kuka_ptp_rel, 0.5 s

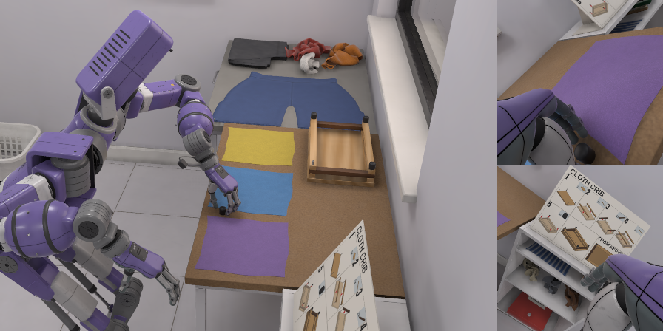R joints 118 119 -71 123 97 -67 6, 336 -466 203, 0 0 -100, 100 0 0, 96, tips 15 -12 123, 21 106 124, 4 106 125, -13 107 122. L joints 102 60 -91 136 39 -64 61, 426 114 22, 0 -1 -100, -90 43 0, 34, tips 14 -22 124, 23 -72 125, 6 -71 125, -10 -40 66. Torso joints 369. Base. Camera 627 -1505 1209, -7 84 -53, 99 10 3

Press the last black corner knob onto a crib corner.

L: GRIP(20.2)
L: SET_thumb({thumb_x 0.4, thumb_y -5.3, thumb_z -0.2})
L: SET_index({index_x 0.0, index_y 8.3, index_z 0.0})
L: SET_middle({middle_x -0.2, middle_y 7.1, middle_z 0.2})
